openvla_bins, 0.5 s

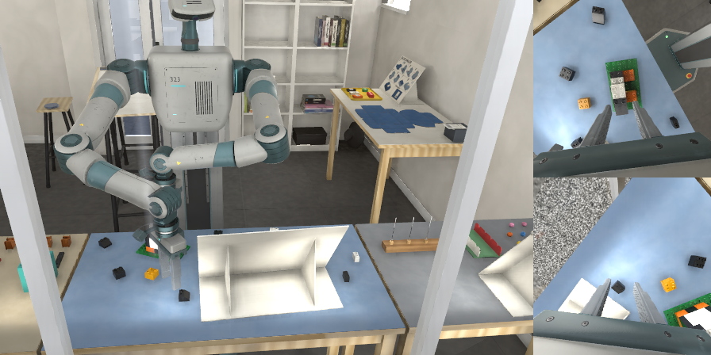R -277 295 1275, -3 89 46, -63 -37 68, 52. L -327 175 1470, -4 89 45, 30 -42 86, 49. Base. Camera 934, 3 -89 -45

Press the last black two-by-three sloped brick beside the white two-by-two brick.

128 128 128 128 128 128 103 222 118 143 127 120 123 103 128 128 128
